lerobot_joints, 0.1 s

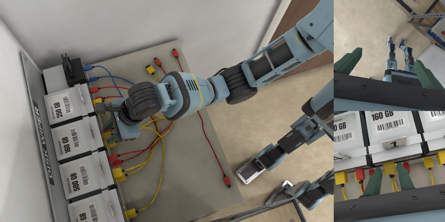R joints 34 14 17 90 2 -85 3, 547 -484 127, 53 -23 -82, -38 -92 1, 33. L joints 111 50 -74 129 114 -104 83, 293 199 385, 0 0 -100, 0 -100 0, 110. Torso joints 519. Camera 599 -167 1030, -23 -27 -93, -75 66 0
{"right_j1.pos": 33.9, "right_j2.pos": 14.2, "right_j3.pos": 17.1, "right_j4.pos": 90.3, "right_j5.pos": 2.5, "right_j6.pos": -85.4, "right_j7.pos": 2.5, "right_grip.pos": 30, "left_j1.pos": 110.8, "left_j2.pos": 50.2, "left_j3.pos": -74.4, "left_j4.pos": 128.7, "left_j5.pos": 114.1, "left_j6.pos": -104.1, "left_j7.pos": 82.9, "left_grip.pos": 100, "t1.pos": 519.4}

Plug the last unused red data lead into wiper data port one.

{"right_j1.pos": 32.4, "right_j2.pos": 13.8, "right_j3.pos": 17.5, "right_j4.pos": 95.7, "right_j5.pos": 2.3, "right_j6.pos": -89.2, "right_j7.pos": 3.1, "right_grip.pos": 28, "left_j1.pos": 110.8, "left_j2.pos": 50.2, "left_j3.pos": -74.4, "left_j4.pos": 128.7, "left_j5.pos": 114.1, "left_j6.pos": -104.0, "left_j7.pos": 82.9, "left_grip.pos": 100, "t1.pos": 519.4}
